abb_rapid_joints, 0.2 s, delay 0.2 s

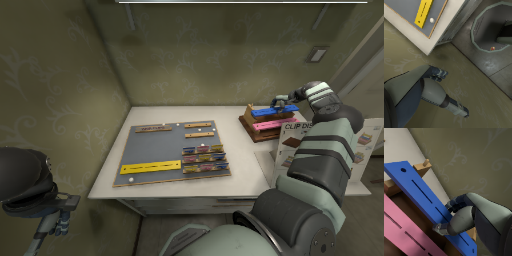R joints 135 66 0 39 18 -46 -70, 442 -727 134, -2 -1 -100, 98 -22 -2, 40, tips 15 11 105, 18 64 106, 4 63 106, -11 76 103. L joints 162 23 41 133 70 -51 -32, 265 248 226, -71 44 -55, -62 0 79, 81, tips 13 10 103, 18 -89 104, 3 -90 105, -11 -90 102. Torso joints 714. Base. Head -26 47. Camera 125 -37 607, 61 -29 -73, -43 -90 0
T_ROB_R: MoveAbsJ [134.9,65.9,0.3,38.8,17.8,-46.2,-70.5], vmax, fine, tool0;
T_ROB_R: g_MoveTo 39.7;
T_ROB_R: Set_thumb [14.8,11.3,105.2];
T_ROB_R: Set_index [17.7,63.9,105.8];
T_ROB_R: Set_middle [3.5,63.3,106.2];
T_ROB_R: Set_ring [-10.5,76.2,102.5];
T_ROB_L: MoveAbsJ [162.0,23.4,40.5,133.2,70.1,-50.7,-31.7], vmax, fine, tool0;
T_ROB_L: g_MoveTo 80.6;
T_ROB_L: Set_thumb [12.6,10.3,103.3];
T_ROB_L: Set_index [17.7,-89.0,104.3];
T_ROB_L: Set_middle [3.4,-89.5,105.3];
T_ROB_L: Set_ring [-10.6,-90.1,102.1];
Set_torso [714.0];
Set_base [0.0,0.0,0.0];
Set_head [-25.7,47.1];

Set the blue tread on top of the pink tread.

T_ROB_R: MoveAbsJ [133.7,65.9,0.9,38.5,17.2,-46.2,-70.0], vmax, fine, tool0;
T_ROB_R: g_MoveTo 24.8;
T_ROB_R: Set_thumb [15.2,20.9,104.6];
T_ROB_R: Set_index [17.4,60.0,105.3];
T_ROB_R: Set_middle [3.9,56.3,104.3];
T_ROB_R: Set_ring [-10.6,76.1,102.5];
